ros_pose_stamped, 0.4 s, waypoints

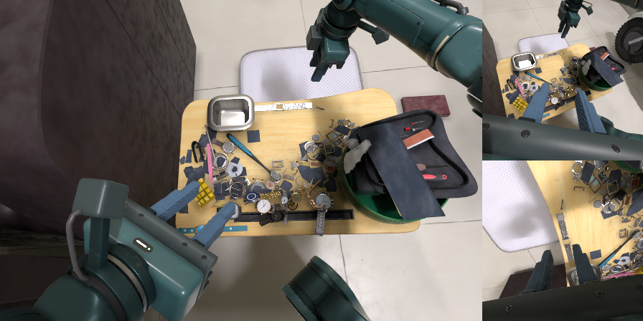R 488 -509 162, 12 12 -99, -70 71 1, 30. L 374 -124 401, 16 -72 -67, -97 -23 1, 40. Camera 274 -127 729, 31 -17 -94, -71 -70 -10
right_pose: {position: {x: 0.4883, y: -0.5093, z: 0.1620}, orientation: {x: -0.378, y: 0.922, z: 0.034, w: 0.077}}
right_gripper: {position: 0.0304}
left_pose: {position: {x: 0.3741, y: -0.1241, z: 0.4007}, orientation: {x: 0.717, y: -0.568, z: 0.314, w: 0.253}}
left_gripper: {position: 0.0398}

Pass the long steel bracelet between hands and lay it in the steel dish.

right_pose: {position: {x: 0.4881, y: -0.5096, z: 0.1567}, orientation: {x: -0.378, y: 0.922, z: 0.035, w: 0.077}}
left_pose: {position: {x: 0.4182, y: -0.2383, z: 0.3762}, orientation: {x: 0.688, y: -0.602, z: 0.304, w: 0.269}}
